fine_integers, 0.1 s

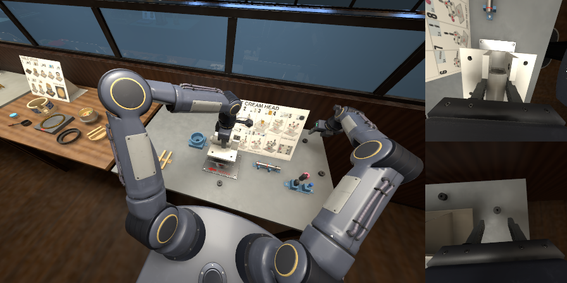R 717 -393 133, 39 2 -92, 4 -100 0, 52. L 453 81 207, 0 0 -100, -100 0 0, 40. Base. Camera 46 20 743, 58 17 -79, 28 -96 0
71662,-39310,13302,-30688,-585,-6232,5181,45320,8063,20723,22208,-22186,48,3980,0,0,0

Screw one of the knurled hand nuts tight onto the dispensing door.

74785,-39644,8856,-30615,-701,-6539,5181,45321,8079,20872,22203,-22182,43,2873,5,17,-1
